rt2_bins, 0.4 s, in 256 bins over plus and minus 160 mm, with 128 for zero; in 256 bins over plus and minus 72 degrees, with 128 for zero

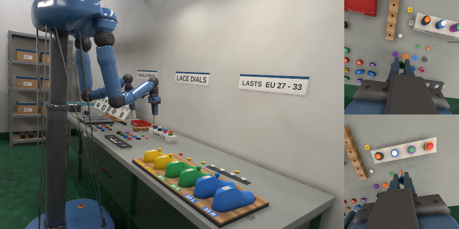R 499 -143 190, 15 0 -99, 0 -100 0, 16. L 402 25 199, 24 1 -97, 1 -100 0, 16. Base. Camera -379 -1532 436, 59 79 -15, 81 -58 9

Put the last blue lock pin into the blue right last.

0 84 65 123 128 128 128 254 91 71 110 127 135 128 254 128 128 128
